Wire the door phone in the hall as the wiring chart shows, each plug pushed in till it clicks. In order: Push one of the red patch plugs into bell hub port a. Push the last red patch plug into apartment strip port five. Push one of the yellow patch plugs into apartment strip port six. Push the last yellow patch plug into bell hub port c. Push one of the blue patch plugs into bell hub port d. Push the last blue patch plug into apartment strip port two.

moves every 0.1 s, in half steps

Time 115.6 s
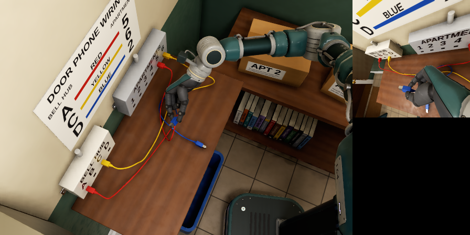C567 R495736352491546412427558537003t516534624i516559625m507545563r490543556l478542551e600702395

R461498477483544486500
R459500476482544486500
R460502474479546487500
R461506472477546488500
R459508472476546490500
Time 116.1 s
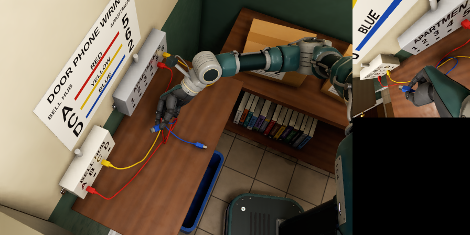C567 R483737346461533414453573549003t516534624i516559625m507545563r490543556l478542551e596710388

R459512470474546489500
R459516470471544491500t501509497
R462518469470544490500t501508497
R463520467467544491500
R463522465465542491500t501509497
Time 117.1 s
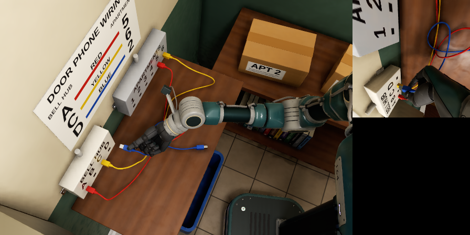C567 R462749331413502451495599513002t516534624i516559625m507545563r490543556l478542551e587732351

R473538474469524492500
R472534482478516495500
R477524493489508496500i501491497
R484510499
R494502500
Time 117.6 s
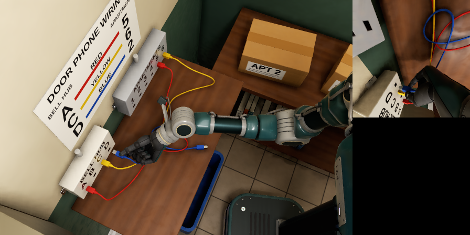C567 R455756329408500460500600500002t515535625i516559625m507545563r490543556l478542551e582733341

hold
hold
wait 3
R498500499499502497500
R495502503497502495500
R495504503497502495500
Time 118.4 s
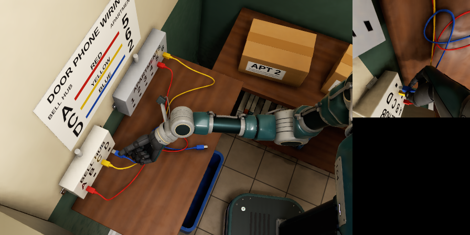C567 R455756329408501461502600499002t515535625i516559625m507545563r490543556l478542551e580733341

R497504503497502495500
R495500503
R492498504
R491498503
R491500503
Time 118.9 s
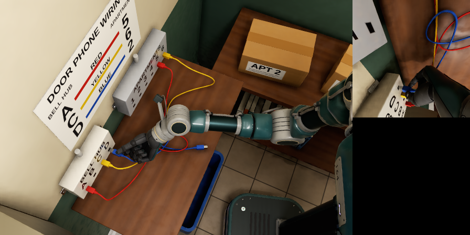C567 R453757331408503462504600498002t515535625i516559625m507545563r490543556l478542551e578732342

R491498503
R491496503
R491494503
R488494504500500500500t502511497i502489497
Rt502513496i502487496
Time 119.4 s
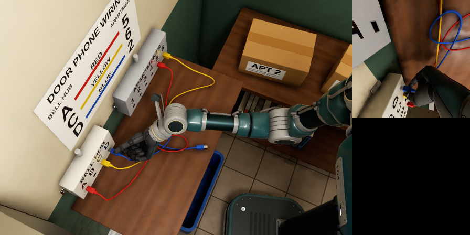C567 R451756332408503461505600498002t514535624i516559625m507545563r490543556l478542551e575731342

Rt502515495i502485495
Rt503517494i503482493
Rt503518493i503480492
Rt504519493i504479492
hold
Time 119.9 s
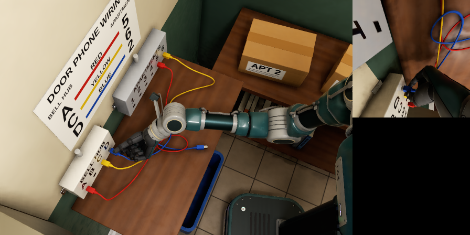C567 R450756332408504461505600497001t514536624i516559625m507545563r490543556l478542551e575731342

hold
R496494501t504524490i504474489
R492494504t504525489i503473487
R490494505
R488492504
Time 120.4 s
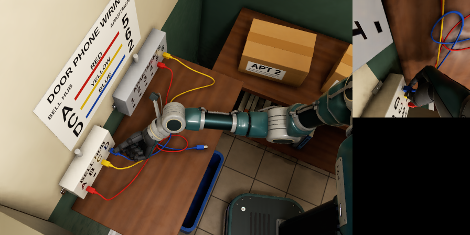C567 R450756332408504461505600497000t513537624i516559626m507545563r490543556l478542551e574731343

R486490504499502497500
R484490505497500495500
R483492507500498500500
R482492509503496509500
R481492506506502513500
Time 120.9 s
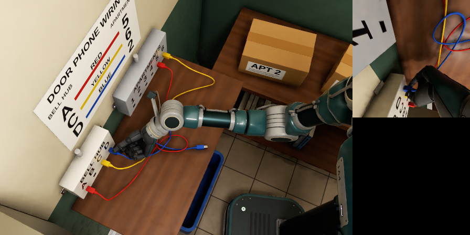C567 R449756333409504459505600497000t513538623i515560626m507545563r490543556l478542551e572730344

R482492505505508510500
R485492501501510503500
R484490503497508497500
R484490505499502497500
R481492506499498502500
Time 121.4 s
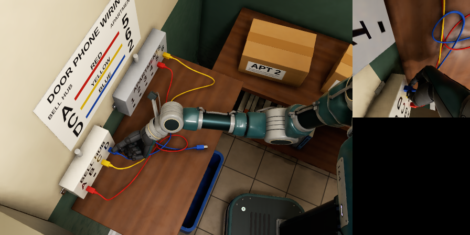C567 R449756333408505462507600497000t512538623i515560626m507545563r490543556l478542551e572731342

R483492507501498504500
R483492507
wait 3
R489494503
R496494499e502500507
R499496497e506500506
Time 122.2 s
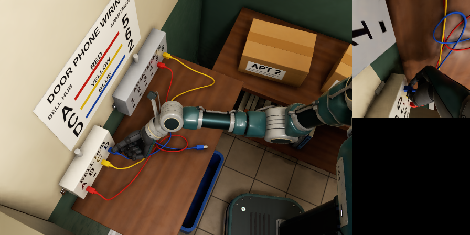C567 R449756333408504461506600497000t513538623i516560626m507545563r490543556l478542551e573731343

R504496495e508502501
R506496496501500503500
R506496496
R506496496t504518494i504479492
Rt503515495i503482494
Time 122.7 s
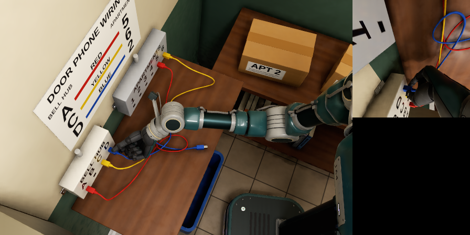C567 R449756333408504462505600498000t514537624i516560626m507545563r490543556l478542551e574731343

Rt503517494i503479492m500501500
Rt502520492i502476490
Rt502521491i503475489
Rt502514494i502482493m500500502r500499502l500499501
Rt501500499i501496498m500499504r500499504l501499503
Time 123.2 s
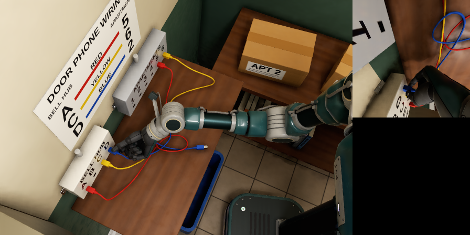C567 R449756333408503462505600498001t515537624i516560626m507545563r490543556l478542551e574731343

Rt500491500i499506499m499498510r500498508l501498507
Rt500489501i499508500m500499505r500499505l501498505
Rt500489501i499507500l500499502
Rt500495500m500500502r500500502l500500502
Rt500499500i500501500m500499504l500500502
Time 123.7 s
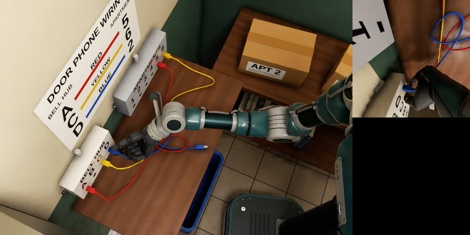C567 R450756332408503462505600498016t515525624i515568625m507544570r490541563l478539557e574731343

Rt500501500i500499500r500500502l501499502
Rm500500502r500500502l500500502
hold
Rr500499501l500500501
Rr500499501
R505500497
R520498502
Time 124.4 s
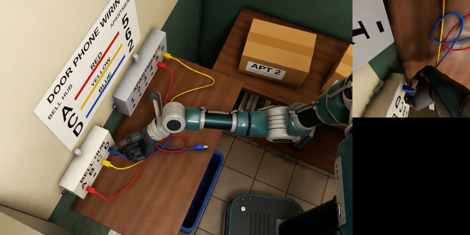C567 R450756332408503462505600498014t515526624i515567625m507543574r490540566l479539560e575731343

R541492511502500501500
R563480521510496508500
R574468524520492515500
R573458522533486521500
R564452517542480526500
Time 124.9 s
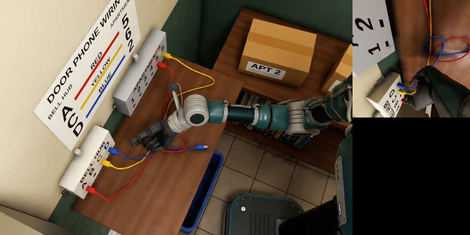C567 R466749338410501455493599515014t515526624i515567625m507543574r490540566l479539560e590733348

R554452509547476530500
R547456503547476530500e558480555
R540462499548476528500e549478556
R537468497548476528500e543474554
R536472493548474528500e539472553
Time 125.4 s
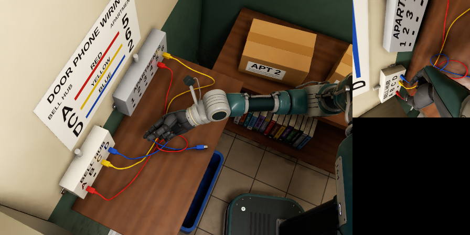C567 R477739338422502437463580548014t515526624i515567625m507543574r490540566l479539560e604728361

R534474492548474526500e535468554
R535480490548474526500e530466556
R533482490548474526500e526464555
R531486489547474524500e522462554
R529488488549474524500e516460554
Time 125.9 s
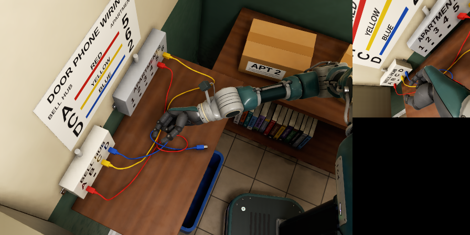C567 R485735336437517424436544563014t515526624i515567625m507543574r490540566l479539560e611720374

R529494488549474524500e514458553
R529496488549472524500e511456550
R528496490547472524500
R528498490547472524500
R528502490549472524500
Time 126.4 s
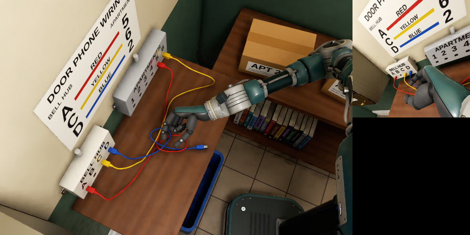C567 R493735334451538422416501554014t515526624i515567625m507543574r490540566l479539560e614710386

R527504490549472524500
R527506490547472524500
R526508492548472522500
R525512494549472523500
R523512495549472524500
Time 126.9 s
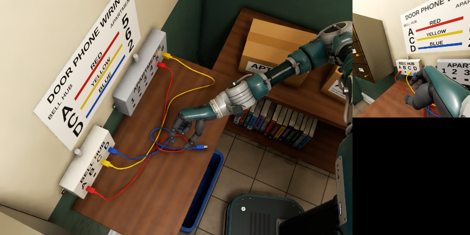C567 R500738333459561432409465524014t515526624i515567625m507543574r490540566l479539560e613701394

R523514495547472524500
R523514495547470524500
R524518497547470524500
R522518497547470524500
R521520499545470523500
